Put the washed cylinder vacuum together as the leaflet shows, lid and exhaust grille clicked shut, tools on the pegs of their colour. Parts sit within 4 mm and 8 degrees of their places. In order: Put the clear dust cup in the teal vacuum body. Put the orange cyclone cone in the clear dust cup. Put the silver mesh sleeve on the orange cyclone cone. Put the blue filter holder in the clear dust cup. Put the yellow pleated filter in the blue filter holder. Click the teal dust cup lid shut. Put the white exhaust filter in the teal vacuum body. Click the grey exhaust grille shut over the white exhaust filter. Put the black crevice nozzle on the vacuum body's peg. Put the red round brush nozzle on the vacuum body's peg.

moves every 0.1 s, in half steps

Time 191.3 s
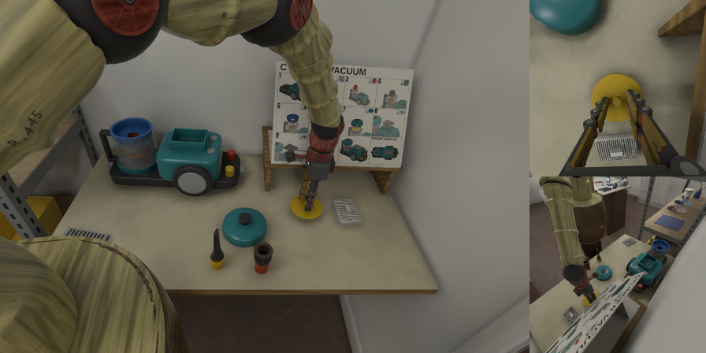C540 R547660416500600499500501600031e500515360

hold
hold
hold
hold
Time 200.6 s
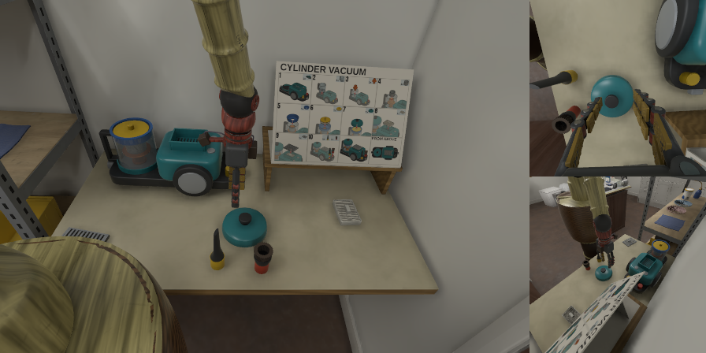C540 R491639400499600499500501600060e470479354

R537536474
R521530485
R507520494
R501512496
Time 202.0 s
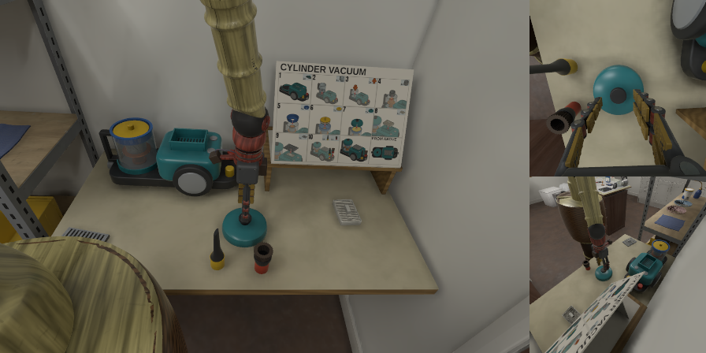C540 R498648395500600499500501600061e475485355

R500514498
R500530500500500500460
R500540498500500500460
R500534500502500500460
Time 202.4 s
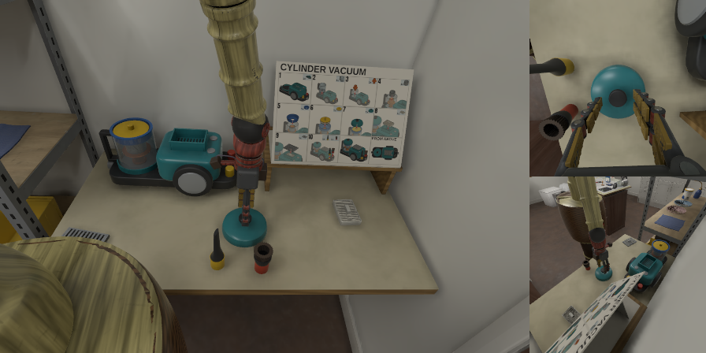C540 R499653395500600499500501600060e476490357

R497524496
R498510498
R498500498500500500460
R500496498500500500460
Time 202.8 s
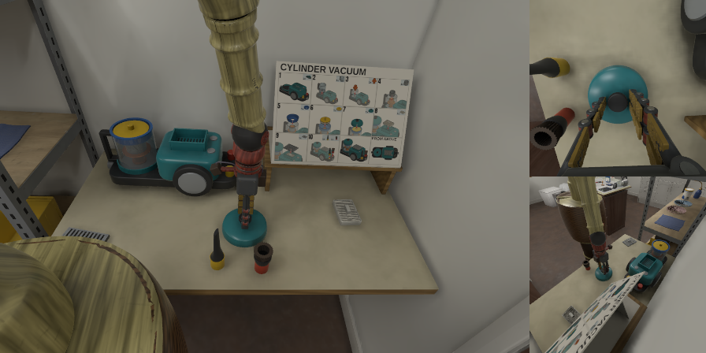C540 R498658395500600499500501600041e477493358

R500496498500500500460
hold
hold
hold
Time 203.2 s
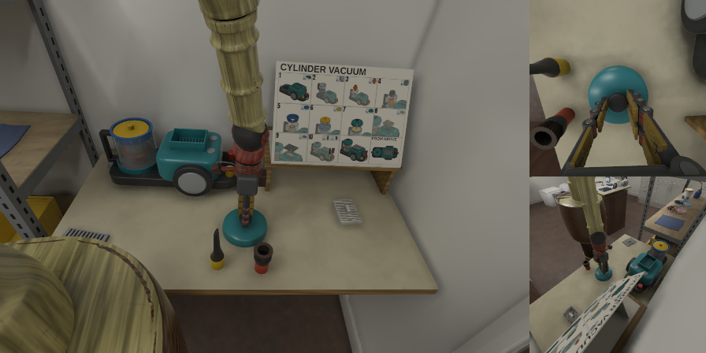C540 R498658395500600499500501600036e477493358

R498476498
R498450498
R493416504
R485394505
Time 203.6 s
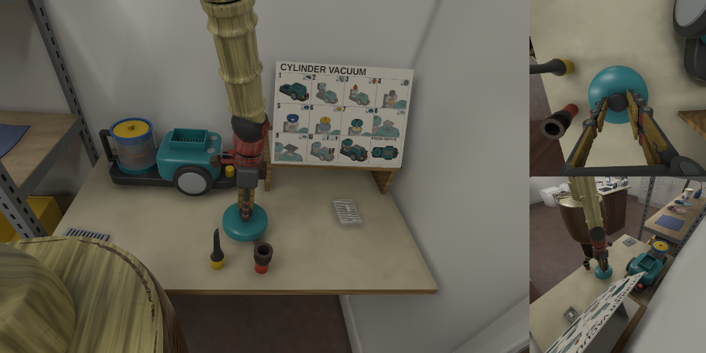C540 R498649396500600499500501600036e475485355

R473384516
R460390523
R444402534
R431412541
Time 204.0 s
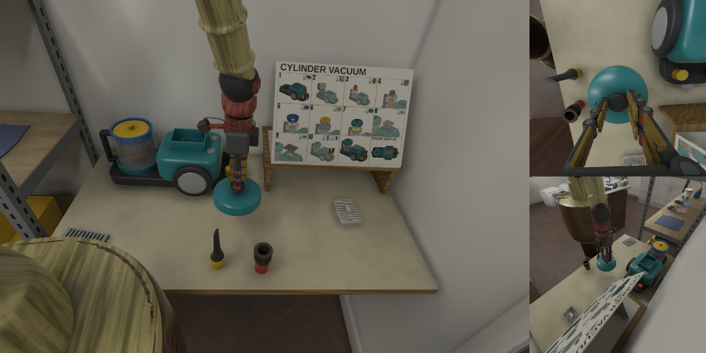C540 R492629399501600500500500600036e466470349

R420426547
R413438553
R407452554
R406458558
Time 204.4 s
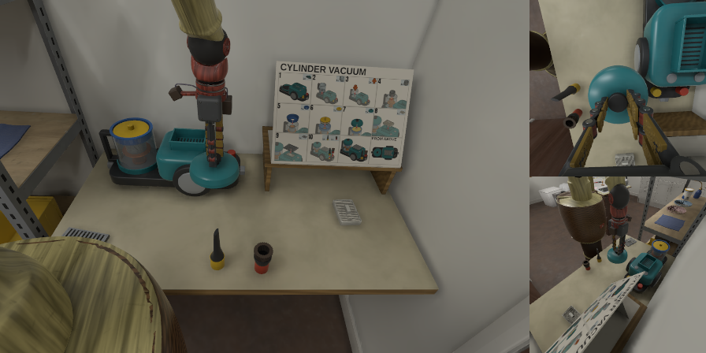C540 R473614411501600499500501600036e454463349

R404464559
R402464559
R402464557
R402464557
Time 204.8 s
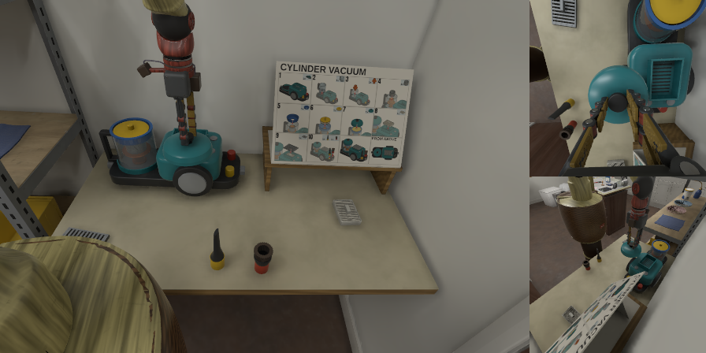C540 R456608422501600499500501600036e443463352

R402464559
R404466559
R404466559
R404466559
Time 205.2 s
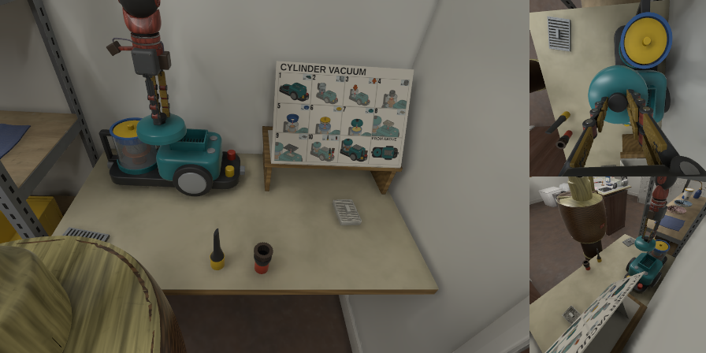C540 R436602435501600499500501600036e433464356

R404468559
R406474556
R413494553
R424514546
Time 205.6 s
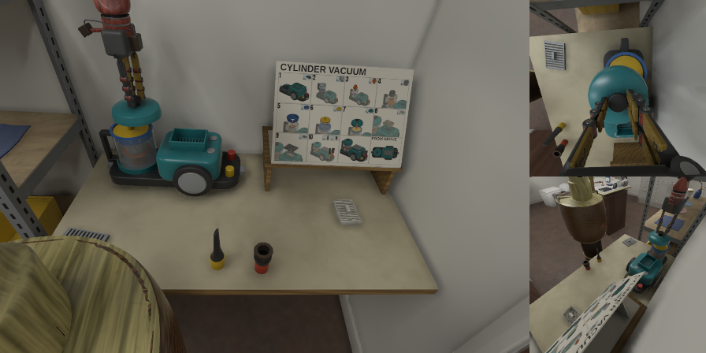C540 R414597449501600499500501600036e424470362

R451532529
R476534513
R496526501
R504512497
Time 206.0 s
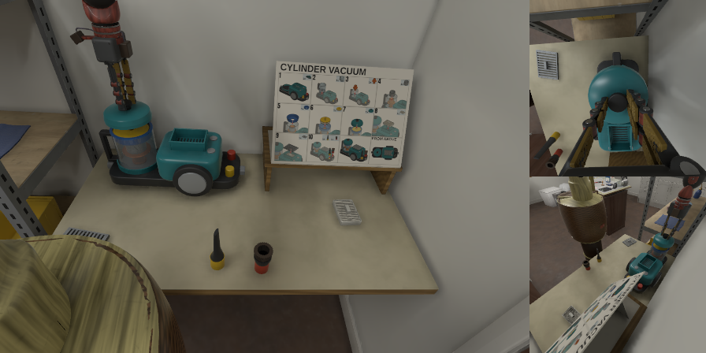C540 R407604454500600499500501600036e420476367

hold
hold
hold
hold
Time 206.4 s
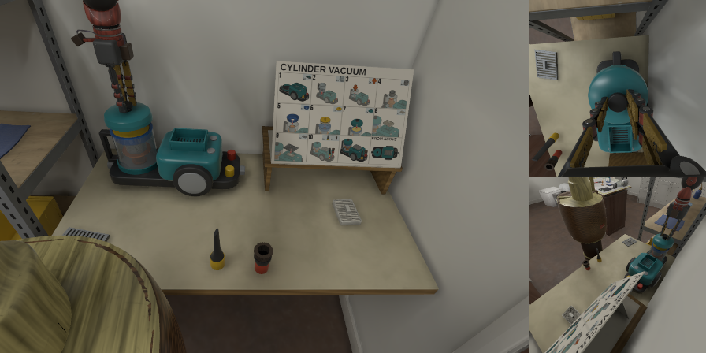C540 R407604454500600499500501600036e420477367

hold
R504496499
R506496499
hold
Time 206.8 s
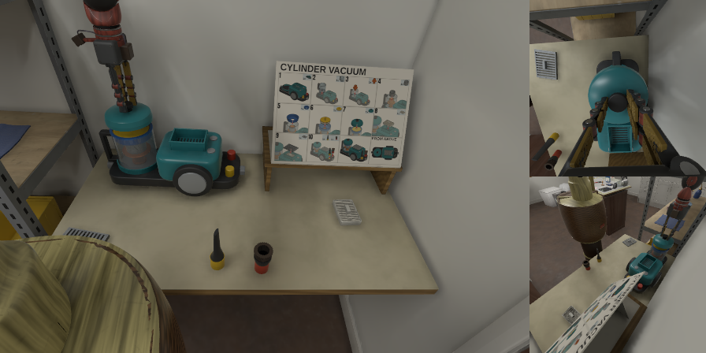C540 R407604454500600499500501600036e420477367

R504496497
hold
hold
R501504496
R501512496
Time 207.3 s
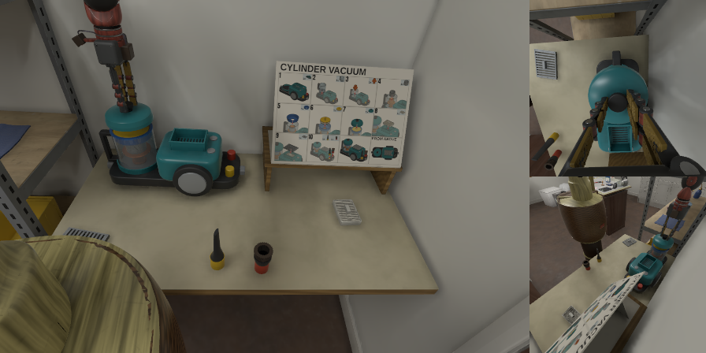C540 R407605454500600499500501600036e420477367

R501518494
R499518496
R501518496
R502516498
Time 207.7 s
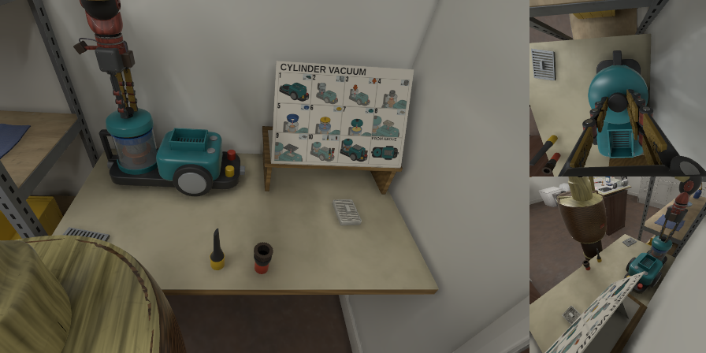C540 R407610453500600499500501600036e420479368

R502516498
R502516498
R502512498
R504506497
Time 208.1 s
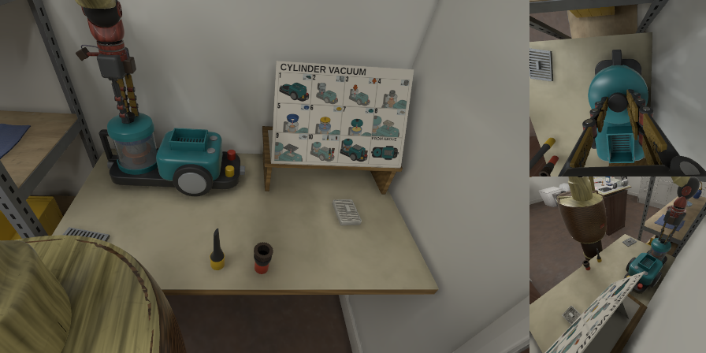C540 R407613453500600499500501600036e420481370

hold
hold
R502508498
R502514498
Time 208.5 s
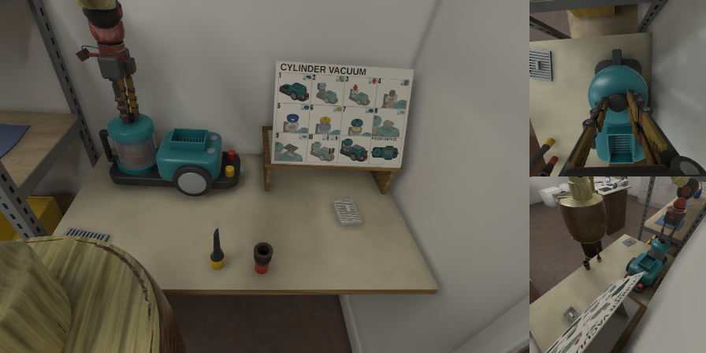C540 R407614453500600499500501600036e420482370

R502518498
R502522498
hold
hold
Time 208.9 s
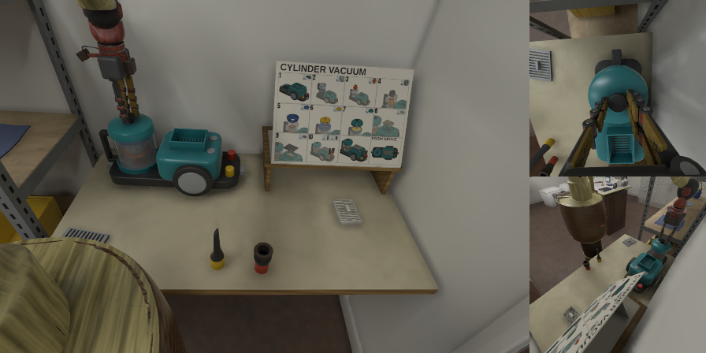C540 R407614453500600499500501600036e419483371

R501512496
R501502496
R501496496
R501492496
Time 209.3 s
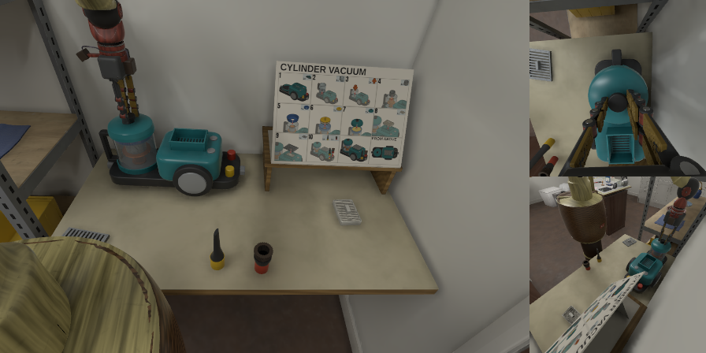C540 R407614453500600499500501600036e420482370

hold
hold
hold
R504492497500500500513
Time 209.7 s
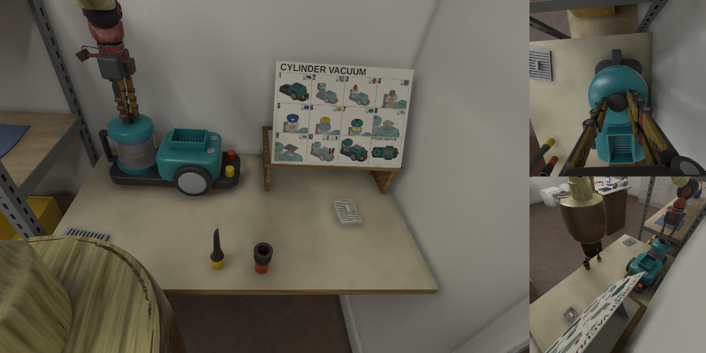C540 R407614453500600499500501600036e420481370

hold
hold
hold
R502496498
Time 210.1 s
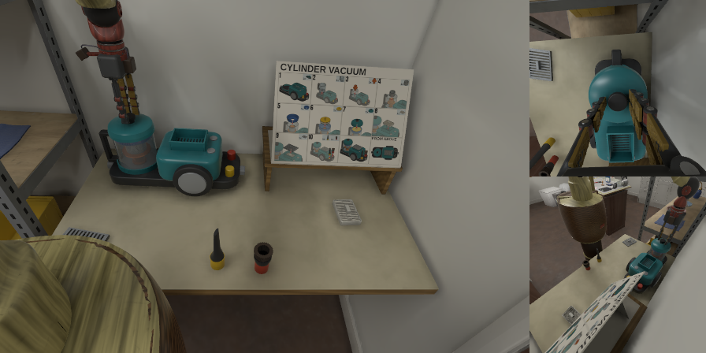C540 R407613453500600499500501600048e420481369

hold
R502496498
R502476498
R504452497500498500500
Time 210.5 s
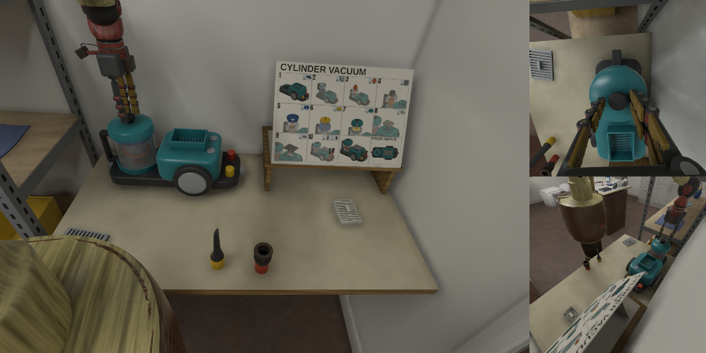C540 R407612453500600499500501600049e420480369

R514422491500496500500
R531410481500492500500
R562434467500482500500
R590478453500476500500
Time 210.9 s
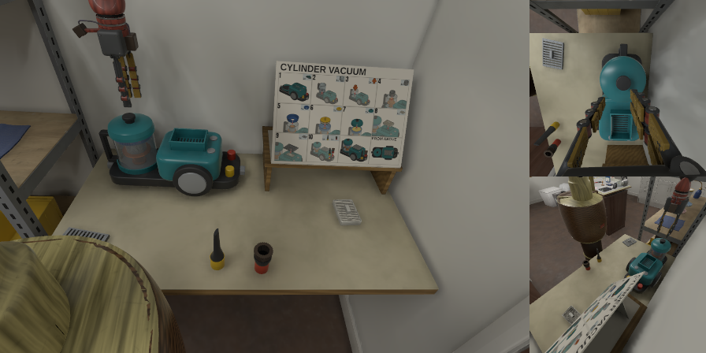C540 R413597450500600500493500600049e423470362

R603516446498472500500
R604530448498470500497
R602534450498470500500
R602534452500472500500
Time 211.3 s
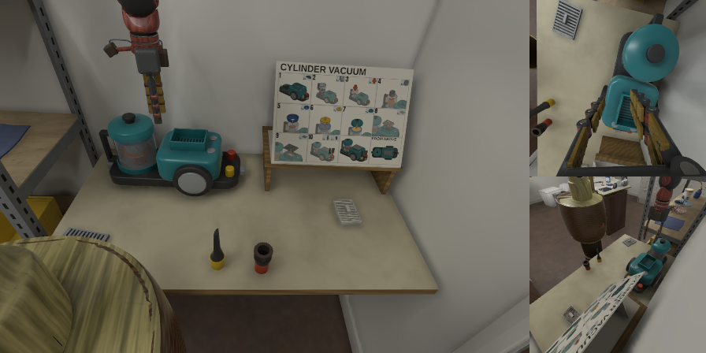C540 R436603438500600499470501595049e434466358

R603534454500472500500
R603534454500470498500
R604534458500470498496
R604534460500470498500
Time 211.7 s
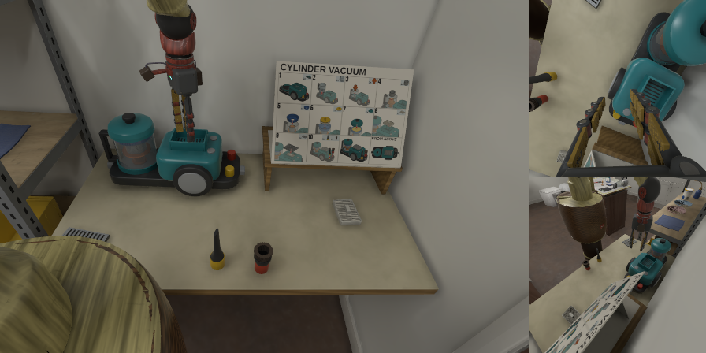C540 R455610430500600499453501588049e445467357

R605534464502472498500
R605536466502472498495
R606536468500470500500
R606534470500470500500
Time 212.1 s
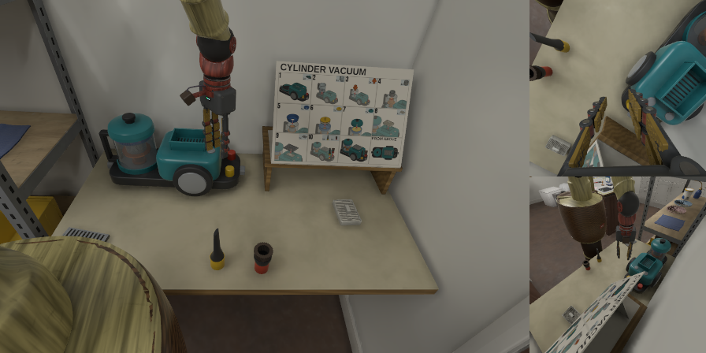C540 R480619423499600499433500574043e457471356

R607534474502470498500
R605534476502470498497
R606534478500470498500
R606534480500472498500
